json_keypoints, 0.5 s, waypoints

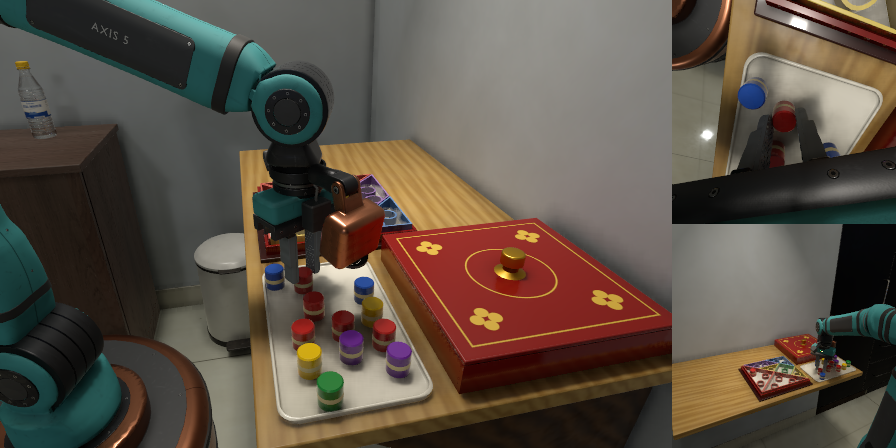R 499 -84 40, 0 0 -100, 80 60 0, 26. Camera 499 -579 366, 8 88 -46, 100 -10 0
{"arm": {"points": [499.4, -84.1, 159.9, 480.9, -97.8, 39.9, 517.9, -70.2, 39.9]}}

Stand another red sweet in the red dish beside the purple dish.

{"arm": {"points": [499.1, -84.0, 179.9, 482.2, -96.9, 59.8, 516.6, -71.1, 59.9]}}
